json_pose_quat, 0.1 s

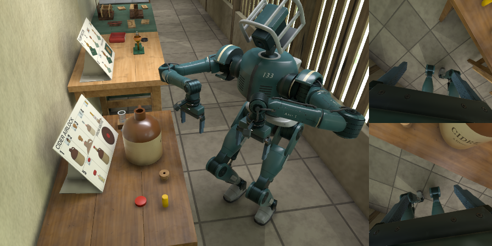R 382 -151 177, 0 0 -100, 0 -100 0, 110. L 418 199 262, 0 0 -100, 0 -100 0, 110. Base. Camera 1205 629 1006, -57 -58 -58, -71 71 -1
{"right": {"position": [0.382, -0.151, 0.177], "rotation": [0.000, 1.000, 0.000, 0.000], "gripper": 0.110}, "left": {"position": [0.418, 0.199, 0.262], "rotation": [0.000, 1.000, 0.000, 0.000], "gripper": 0.110}, "base": [0.000, 0.000, 0.000]}

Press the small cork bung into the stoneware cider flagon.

{"right": {"position": [0.354, -0.179, 0.177]}}
